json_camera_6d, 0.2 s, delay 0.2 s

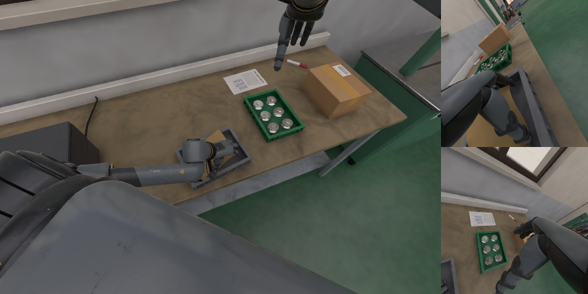R 159 -239 469, 0 51 86, 41 -78 47, 96, tips 17 -13 122, 29 106 123, 6 107 125, -18 107 121. L 24 55 784, 7 46 88, -80 55 -23, 96, tips 18 10 122, 29 -106 124, 6 -107 125, -18 -107 121. Camera 1546, 0 -51 -86
{"right": {"position": [0.159, -0.239, 0.469], "rotation": [-0.913, -0.351, 0.209, 0.408, -0.784, 0.468], "gripper": 0.096, "thumb": [0.017, -0.013, 0.122], "index": [0.029, 0.106, 0.123], "middle": [0.006, 0.107, 0.125], "ring": [-0.018, 0.107, 0.121]}, "left": {"position": [0.024, 0.055, 0.784], "rotation": [0.594, 0.692, -0.410, -0.802, 0.554, -0.225], "gripper": 0.096, "thumb": [0.018, 0.010, 0.122], "index": [0.029, -0.106, 0.124], "middle": [0.006, -0.107, 0.125], "ring": [-0.018, -0.107, 0.121]}}

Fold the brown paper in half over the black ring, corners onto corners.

{"right": {"position": [0.159, -0.240, 0.470], "rotation": [-0.913, -0.350, 0.209, 0.408, -0.784, 0.468], "gripper": 0.096, "thumb": [0.017, -0.013, 0.122], "index": [0.029, 0.106, 0.124], "middle": [0.006, 0.107, 0.125], "ring": [-0.018, 0.107, 0.121]}, "left": {"position": [0.022, 0.056, 0.785], "rotation": [0.592, 0.694, -0.410, -0.802, 0.556, -0.218], "gripper": 0.087, "thumb": [0.017, 0.004, 0.124], "index": [0.028, -0.098, 0.124], "middle": [0.006, -0.102, 0.125], "ring": [-0.018, -0.102, 0.121]}}
